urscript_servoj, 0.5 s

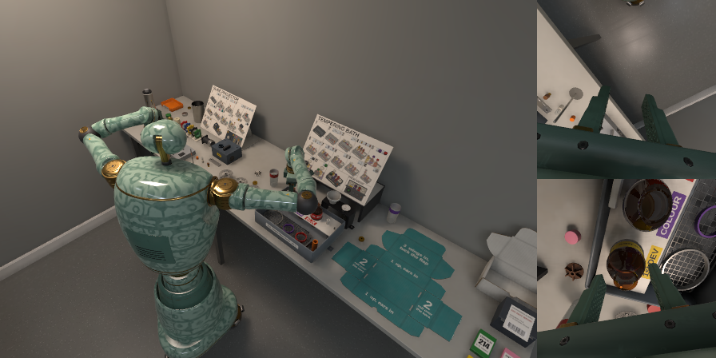R joints 104 91 -90 116 -126 113 -102, 391 -459 940, 1 0 -100, -100 0 -1, 55. L joints 112 60 -80 126 152 -129 130, 399 249 1034, 0 1 -100, -26 97 1, 41. Torso joints 255. Base. Camera -765 -623 2008, 73 18 -65, 24 -97 0
servoj([1.8199, 1.5847, -1.5697, 2.0181, -2.1952, 1.9667, -1.7826]) # right
rq_move(129) # right
servoj([1.9536, 1.0416, -1.3882, 2.1929, 2.6616, -2.2578, 2.2650]) # left
rq_move(159) # left
set_torso([0.255])
set_base([0.000, 0.000, 0.0000])

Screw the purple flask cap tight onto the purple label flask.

servoj([1.7870, 1.4077, -1.5004, 2.1913, -2.1838, 1.9986, -1.4580]) # right
set_base([0.000, 0.000, 0.0003])
